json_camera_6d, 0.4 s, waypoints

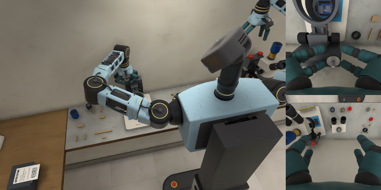R 528 -277 1000, 8 68 73, -98 19 -7, 101, tips 18 -59 131, 19 59 131, -19 59 131, -19 -59 131. L -91 -72 1210, 8 68 73, -98 19 -7, 26, tips 19 21 109, 19 -21 109, -19 -22 109, -19 23 109. Base. Camera 1875, -8 -68 -73
{"right": {"position": [0.528, -0.277, 1.000], "rotation": [0.187, 0.708, -0.681, -0.979, 0.189, -0.072], "gripper": 0.101, "thumb": [0.018, -0.059, 0.131], "index": [0.019, 0.059, 0.131], "middle": [-0.019, 0.059, 0.131], "ring": [-0.019, -0.059, 0.131]}, "left": {"position": [-0.091, -0.072, 1.210], "rotation": [0.191, 0.706, -0.682, -0.978, 0.194, -0.074], "gripper": 0.026, "thumb": [0.019, 0.021, 0.109], "index": [0.019, -0.021, 0.109], "middle": [-0.019, -0.022, 0.109], "ring": [-0.019, 0.023, 0.109]}, "base": [0.000, 0.000, 0.000]}

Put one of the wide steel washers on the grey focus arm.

{"right": {"position": [0.529, -0.277, 1.000], "rotation": [0.187, 0.708, -0.681, -0.979, 0.189, -0.072], "gripper": 0.102, "thumb": [0.018, -0.060, 0.131], "index": [0.019, 0.058, 0.131], "middle": [-0.019, 0.060, 0.131], "ring": [-0.019, -0.059, 0.132]}, "left": {"position": [-0.091, -0.079, 1.203], "rotation": [0.192, 0.711, -0.676, -0.979, 0.188, -0.080], "gripper": 0.030, "thumb": [0.019, 0.023, 0.109], "index": [0.019, -0.023, 0.109], "middle": [-0.019, -0.025, 0.110], "ring": [-0.019, 0.024, 0.109]}, "base": [0.000, 0.000, 0.000]}
